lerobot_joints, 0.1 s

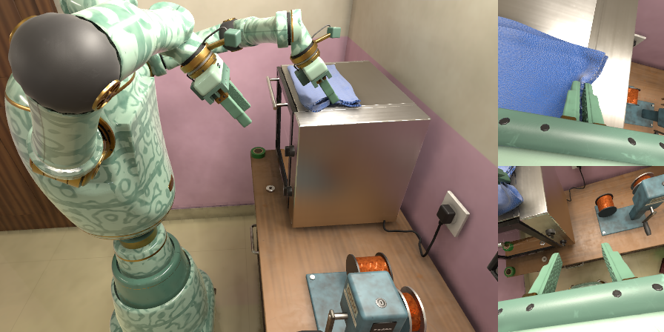R joints 152 39 -105 134 -108 94 -115, 377 -136 1258, 59 -1 -81, -2 -100 0, 61. L joints 106 12 -81 78 100 -105 99, 611 20 1208, 57 -4 -82, 0 -100 4, 6. Torso joints 369. Camera 371 -726 1557, 1 80 -60, 100 -5 -4
{"right_j1.pos": 152.0, "right_j2.pos": 38.9, "right_j3.pos": -105.3, "right_j4.pos": 134.2, "right_j5.pos": -108.3, "right_j6.pos": 93.8, "right_j7.pos": -115.2, "right_grip.pos": 55, "left_j1.pos": 106.2, "left_j2.pos": 11.8, "left_j3.pos": -81.1, "left_j4.pos": 78.2, "left_j5.pos": 99.9, "left_j6.pos": -104.7, "left_j7.pos": 99.1, "left_grip.pos": 5, "t1.pos": 368.6}

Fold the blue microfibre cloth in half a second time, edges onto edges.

{"right_j1.pos": 152.0, "right_j2.pos": 38.8, "right_j3.pos": -105.3, "right_j4.pos": 134.2, "right_j5.pos": -108.3, "right_j6.pos": 93.8, "right_j7.pos": -115.2, "right_grip.pos": 55, "left_j1.pos": 105.0, "left_j2.pos": 16.6, "left_j3.pos": -76.9, "left_j4.pos": 81.2, "left_j5.pos": 99.9, "left_j6.pos": -100.0, "left_j7.pos": 98.2, "left_grip.pos": 0, "t1.pos": 368.7}
